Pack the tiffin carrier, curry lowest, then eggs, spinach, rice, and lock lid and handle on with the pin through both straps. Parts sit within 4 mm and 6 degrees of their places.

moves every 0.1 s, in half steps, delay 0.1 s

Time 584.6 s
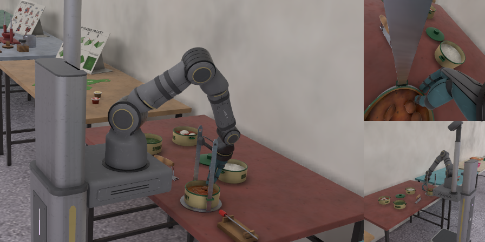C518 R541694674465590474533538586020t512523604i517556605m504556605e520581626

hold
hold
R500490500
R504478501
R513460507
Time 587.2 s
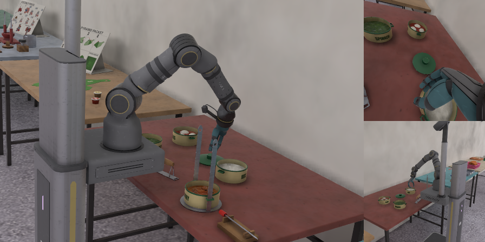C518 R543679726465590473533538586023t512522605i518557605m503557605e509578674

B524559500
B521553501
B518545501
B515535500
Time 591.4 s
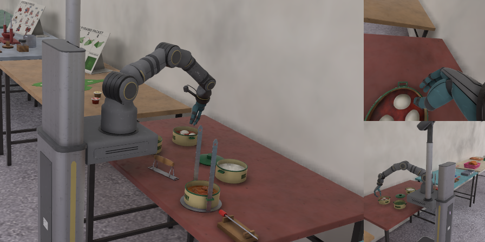C518 R529689821466590474529536589023t512522605i518557605m503557605e497601756

R501536499
hold
R499510499
hold
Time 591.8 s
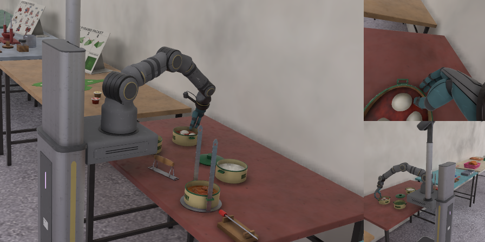C518 R529695821466591474529536589023t512522605i518557605m503557605e498604756

R500500500
hold
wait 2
Rt500506500i500495500m500496500
hold
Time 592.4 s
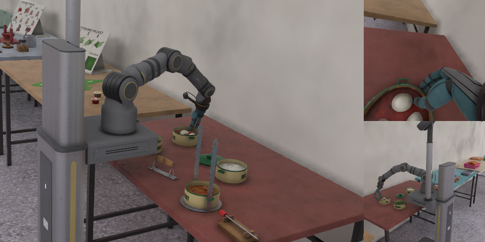C518 R529695822466591474529536589021t512522605i518556605m503556605e498605756

Ri500495500m500496500
Rt500505500i500495500m500495500
Rt500505500i500495500
Rt500505500i500495500m500495500
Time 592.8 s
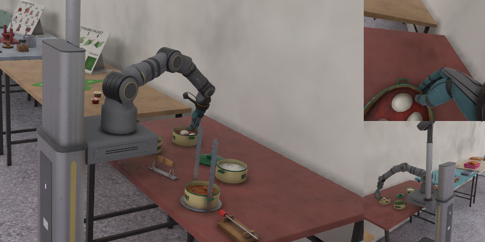C518 R529695822466591474529536589008t512529605i518549605m503550605e498605756

Rt500505500i500495500m500495500
Rt500505500i500494500m500495500
Rt500505500i500497500m500495500
Rt501507498i500494498m500498499
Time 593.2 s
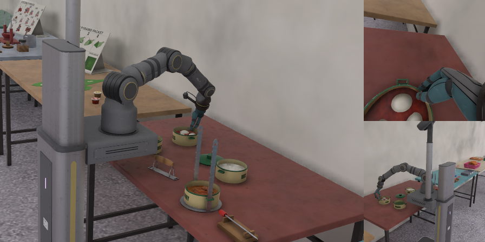C518 R529695822466591474529536589000t512533605i518545606m503545606e498605756

Rt503524488i499485492m500494496
Rt506536477i498476486m501489493
Rt507539472i499474483m501488492
Rt507538473i501474484m501488493
hold
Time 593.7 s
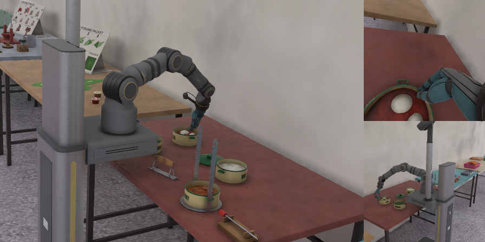C518 R529695822466591475529536589000t512536604i517543605m505545604e498604756

Rt507534478i498478487
Rm503489494
Rt506531481i498480489m503490495
hold
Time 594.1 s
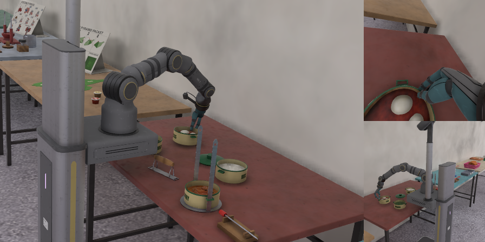C518 R529696822466591475529535589000t512536604i518543605m501544604e498604756

Rt505528484i498482491m503492496
hold
Ri498481490
Rt504529483
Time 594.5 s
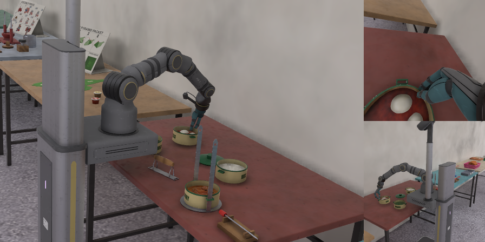C518 R529695822466591475529535589000t513535604i518544605m504544604e498604756

hold
Rt504530482i498480488m500491495
Rt504531481i498479488
Rt505532481
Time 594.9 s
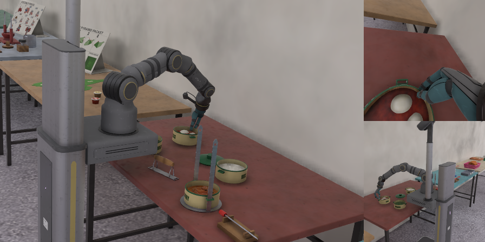C518 R529695822466591475529535589000t512535604i518543605m503544604e498604756

Rt506533480m501491496
Ri498479488
hold
hold
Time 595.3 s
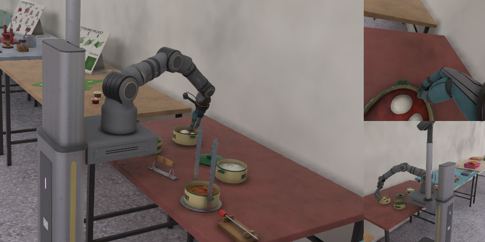C518 R529695822466591475529535589000t512535604i518543605m501544604e498604756

hold
hold
Rt505529484i498482491m503493497
R500496497
hold
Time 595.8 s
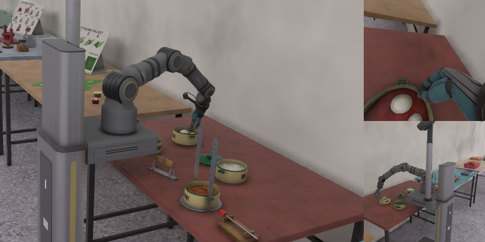C518 R529695822466591475529535589000t513535604i518543605m503544604e498604756

Ri498481489
Rt503530482
hold
Rt504532481i498480489m499492496
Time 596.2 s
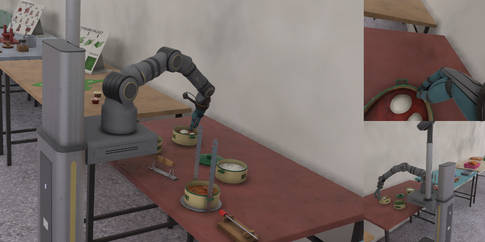C518 R529695821466591475529535589000t513535604i517543605m505544604e498604756

Rt506531481
Rm500492496
hold
hold
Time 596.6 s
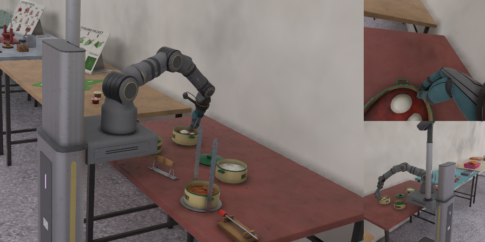C518 R529695821466591475529535589000t513535604i518543605m503544604e498604756

Rt506531482
hold
hold
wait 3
R501490499
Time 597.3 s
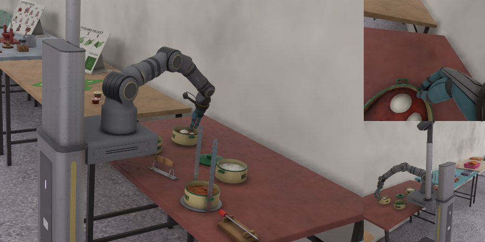C518 R529695821466591475529535589000t513535604i518543605m503544604e498604756

R500480497
R502462490
R500446480
R501436460
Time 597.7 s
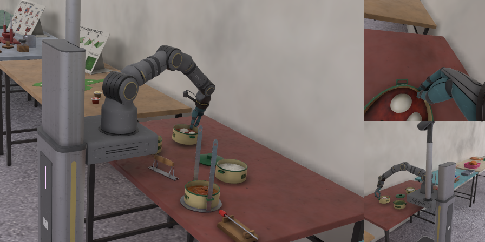C518 R529691820466591475529535589000t513535604i518543605m503544604e497601755

R501430438
R502436415
R501442400
R501454388
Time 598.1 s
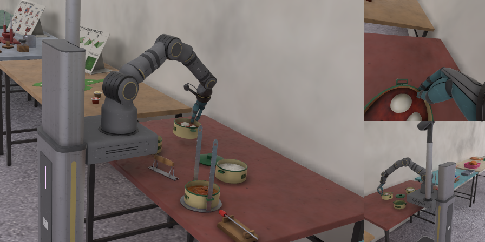C518 R529681809467591475529535589000t513535604i518543605m503544604e496588747

R501460383
R501468380
R500470378
R501472377497502503500
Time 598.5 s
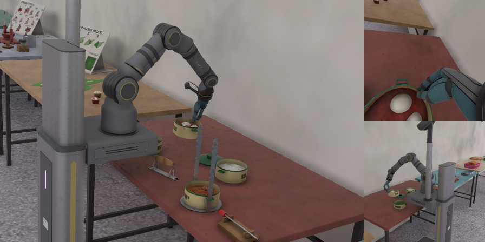C518 R529676790467591475529535589000t513535604i518543605m503544604e494577736

R501470377
R501464380
R501456385
R501442394
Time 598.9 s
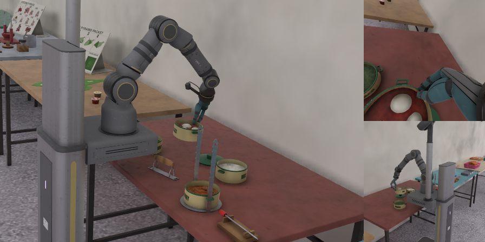C518 R530671771466591476530535589000t513535604i518543605m503544604e490569725

R501428402
R502414415
R503404425
R501396435
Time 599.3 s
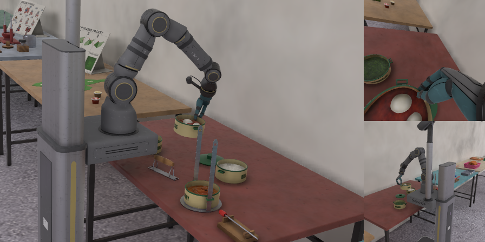C518 R529659756466591475530535589000t513535604i518543605m503544604e481563718

R501390443
R502384451499502501500
R502382456
R502388462
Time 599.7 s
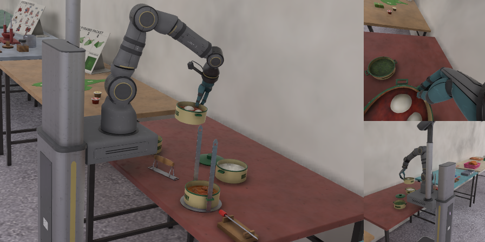C518 R530641748466591476530535589000t513535604i518543605m503544604e471560713

R502398465
R502420473
R500444480
R502468490
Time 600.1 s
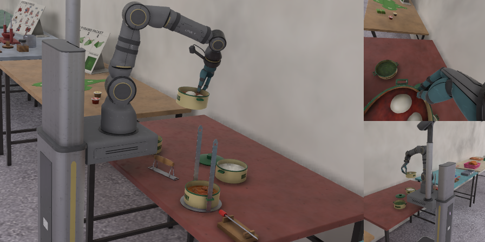C518 R529627743466591476530535589000t513535604i518543605m503544604e467559711

hold
hold
hold
hold
hold
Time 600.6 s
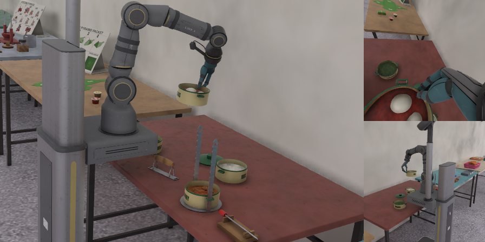C518 R530625743466591476530535589000t513535604i518543605m503544604e466559711

hold
R501500501
hold
hold
hold
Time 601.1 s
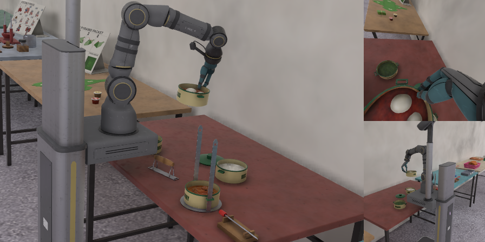C518 R530626743466591476530535589000t513535604i518543605m503544604e466559711

R501498499
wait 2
B499497500
B496490500
B492480500
B487468499
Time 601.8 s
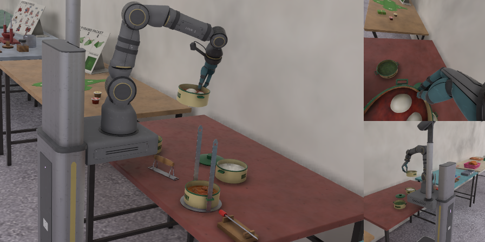C518 R530626739466591475530535588000t513535604i518543605m503544604e467559707

B483458499
R501498496 B480450499
B478444499
R500498500497500500500 B476439499
